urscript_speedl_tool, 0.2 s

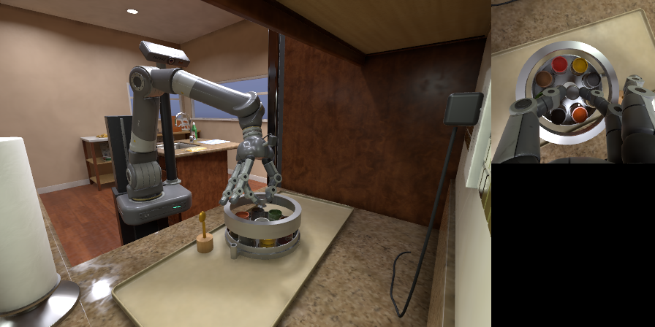R 43 241 595, 12 89 -44, -88 -10 -46, 21, tips 0 -24 175, 30 103 173, 0 20 177, -30 107 171. Camera 371, 0 24 97, 100 1 0

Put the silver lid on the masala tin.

speedl(in_tool([-0.015, -0.006, 0.033, 0.00, 0.00, 0.00]), a=5)
rq_move(245)
set_thumb([0.000, 0.000, 0.000])
set_index([0.000, 0.000, 0.000])
set_middle([0.000, 0.000, 0.000])
set_ring([0.000, 0.000, 0.000])
